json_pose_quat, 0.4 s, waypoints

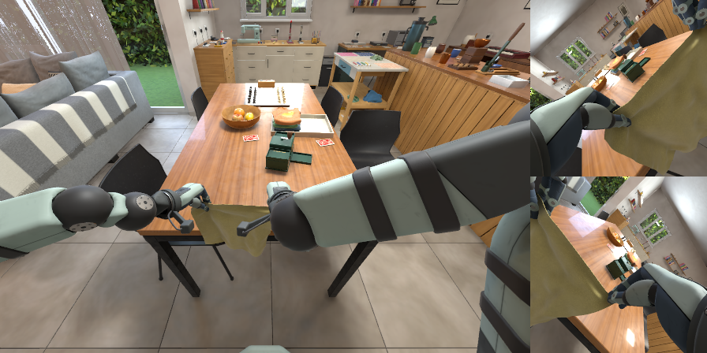R 456 -20 947, 27 1 -96, 96 8 27, 0, tips 11 35 106, 15 40 105, 3 41 106, -11 39 102. L 478 167 918, 21 -23 -95, -93 24 -27, 0, tips 13 -34 106, 18 -43 106, 5 -40 106, -11 -38 103. Base. Head 0 42. Camera 137 2 1340, 74 0 -67, 0 -100 0
{"right": {"position": [0.456, -0.020, 0.947], "rotation": [0.094, 0.671, 0.729, 0.095], "gripper": 0.000, "thumb": [0.011, 0.035, 0.106], "index": [0.015, 0.040, 0.105], "middle": [0.003, 0.041, 0.106], "ring": [-0.011, 0.039, 0.102]}, "left": {"position": [0.478, 0.167, 0.918], "rotation": [0.013, -0.597, 0.786, -0.159], "gripper": 0.000, "thumb": [0.013, -0.034, 0.106], "index": [0.018, -0.043, 0.106], "middle": [0.005, -0.040, 0.106], "ring": [-0.011, -0.038, 0.103]}, "base": [0.000, 0.000, 0.000], "head": [0.001, 0.733]}

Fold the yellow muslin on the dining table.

{"right": {"position": [0.455, -0.021, 0.882], "rotation": [0.089, 0.677, 0.725, 0.089], "thumb": [0.014, 0.054, 0.099], "index": [0.017, 0.031, 0.101], "middle": [0.004, 0.036, 0.103]}, "left": {"position": [0.481, 0.167, 0.852], "rotation": [0.008, -0.591, 0.791, -0.157], "thumb": [0.014, -0.056, 0.098], "index": [0.017, -0.032, 0.101], "middle": [0.004, -0.034, 0.103]}, "head": [0.001, 0.734]}
